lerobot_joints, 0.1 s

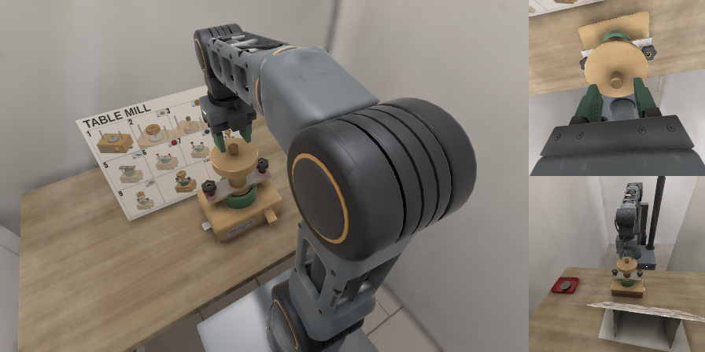R joints 4 -4 107 0 77 -5, 409 -28 287, 0 0 -100, 0 -100 0, 50. Torso joints 488. Base. Camera 7 127 662, 56 -33 -76, -51 -86 0
{"j1.pos": 4.5, "j2.pos": -4.1, "j3.pos": 107.3, "j4.pos": -0.2, "j5.pos": 76.9, "j6.pos": -4.7, "grip.pos": 53, "t1.pos": 488.1, "forward.pos": 0.0, "left.pos": 0.0, "turn_left.pos": 0.0}

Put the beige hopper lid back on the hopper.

{"j1.pos": 4.8, "j2.pos": -8.3, "j3.pos": 107.2, "j4.pos": -0.2, "j5.pos": 81.2, "j6.pos": -5.0, "grip.pos": 53, "t1.pos": 488.0, "forward.pos": 0.0, "left.pos": 0.0, "turn_left.pos": 0.0}
